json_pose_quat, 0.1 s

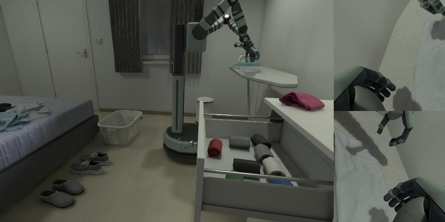R 487 -97 969, 0 0 -100, 82 57 1, 40, tips 12 13 105, 18 66 105, 3 66 105, -10 66 102. L 569 92 972, 0 -2 -100, -80 60 -1, 36, tips 12 -15 104, 18 -63 105, 3 -64 105, -11 -64 102. Base. Camera 87 -1791 1066, -16 93 -32, 99 17 0
{"right": {"position": [0.487, -0.097, 0.969], "rotation": [0.001, 0.462, 0.887, 0.003], "gripper": 0.040, "thumb": [0.012, 0.013, 0.105], "index": [0.018, 0.066, 0.105], "middle": [0.003, 0.066, 0.105], "ring": [-0.010, 0.066, 0.102]}, "left": {"position": [0.569, 0.092, 0.972], "rotation": [0.004, 0.446, -0.895, 0.007], "gripper": 0.036, "thumb": [0.012, -0.015, 0.104], "index": [0.018, -0.063, 0.105], "middle": [0.003, -0.064, 0.105], "ring": [-0.011, -0.064, 0.102]}, "base": [0.000, 0.000, 0.000]}

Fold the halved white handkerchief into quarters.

{"right": {"position": [0.491, -0.092, 0.975], "rotation": [0.000, 0.398, 0.917, 0.002], "thumb": [0.013, 0.013, 0.105]}, "left": {"position": [0.589, 0.085, 0.979], "rotation": [0.003, 0.384, -0.923, 0.008], "index": [0.018, -0.064, 0.105]}}
